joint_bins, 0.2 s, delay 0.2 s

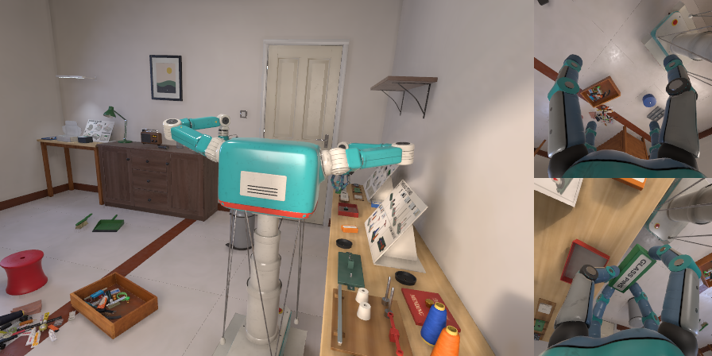R joints 70 83 -63 131 97 -85 -14, 342 -302 960, -1 2 -100, 20 98 1, 24, tips 0 -15 122, 52 0 122, 0 22 123, -27 0 123. L joints 64 94 -42 122 -71 98 -43, 348 381 1057, 0 0 -100, 0 -100 0, 126, tips 0 73 123, 73 0 123, 0 -73 123, -73 0 123. Torso joints 424. Base. Camera -1177 -290 1373, 94 24 -25, 26 -96 5

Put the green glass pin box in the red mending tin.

128 129 128 129 128 128 128 19 128 128 128 128 128 128 128 128 128 128 128 128 128 129 128 129 128 128 128 255 128 128 128 128 128 128 128 128 128 128 128 128 128 164 127 133
